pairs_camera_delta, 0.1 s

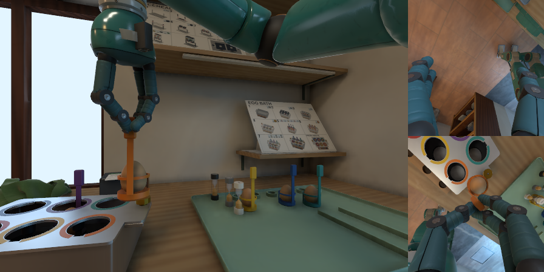R -114 -21 267, -3 98 21, 49 -17 85, 0, tips 0 -7 144, 12 11 147, -12 -2 143. L -429 -12 -330, 0 100 0, 70 0 72, 126, tips 0 75 145, 12 -74 147, -12 -74 147. Base. Head -46 0. Camera 230, 0 -100 0

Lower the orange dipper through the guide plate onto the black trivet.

R: position x=-46 y=+6 z=-26 rotation rx=+0.0 ry=+0.5 rz=+0.5 thumb thumb_x=+0 thumb_y=+17 thumb_z=-9 index index_x=+0 index_y=-22 index_z=-11 middle middle_x=+0 middle_y=-8 middle_z=-4 | L: position x=+0 y=+0 z=+0 rotation rx=+0.1 ry=+0.0 rz=+0.0
